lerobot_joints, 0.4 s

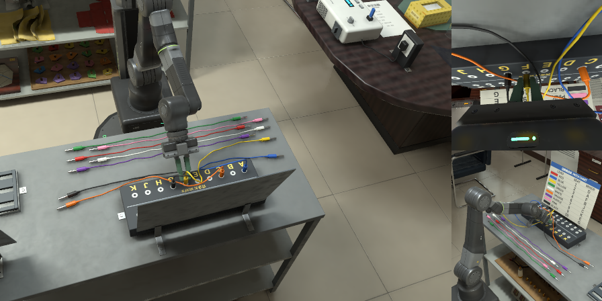R joints -8 23 93 -16 20 21, 656 3 80, 71 1 -70, -1 100 0, 14. Torso joints 227. Base. Camera 1375 -250 1232, -54 29 -79, 33 94 12
{"j1.pos": -8.3, "j2.pos": 23.2, "j3.pos": 92.7, "j4.pos": -16.5, "j5.pos": 19.7, "j6.pos": 21.2, "grip.pos": 12, "t1.pos": 227.4, "forward.pos": 0.0, "left.pos": 0.0, "turn_left.pos": 0.0}

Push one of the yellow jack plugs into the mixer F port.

{"j1.pos": -8.3, "j2.pos": 24.1, "j3.pos": 92.5, "j4.pos": -15.8, "j5.pos": 20.2, "j6.pos": 20.7, "grip.pos": 0, "t1.pos": 226.5, "forward.pos": -0.1, "left.pos": 0.0, "turn_left.pos": 0.0}
